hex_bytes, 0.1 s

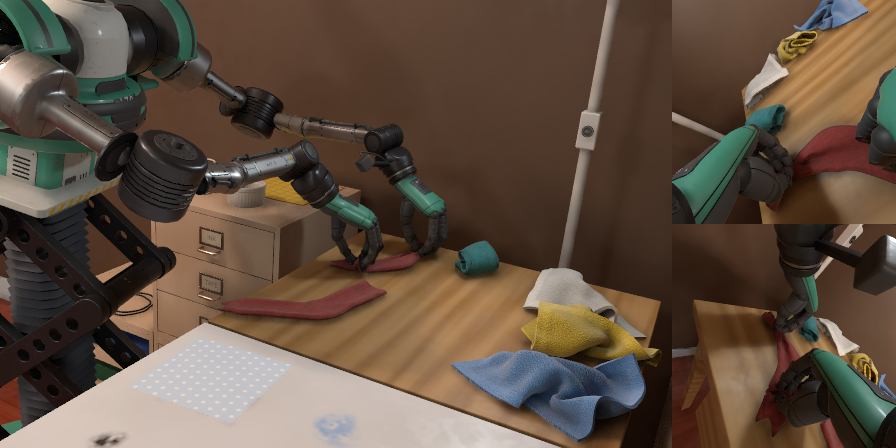R 66 479 1190, 8 100 0, 99 -8 15, 1, tips 16 43 121, 21 58 124, 4 60 124, -12 59 121, -28 60 109. L 191 477 1263, 0 100 1, -84 0 54, 0, tips 17 -43 120, 21 -58 123, 4 -60 124, -12 -59 122, -28 -61 109. Base. Camera 670, 2 33 94, 100 -7 0

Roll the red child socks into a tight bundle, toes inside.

800800800800800800FFF80080E7FC8008008008007F27FB800800800800800800800800800800800800FFF80080080080080080080080C802800800800800800800800800800
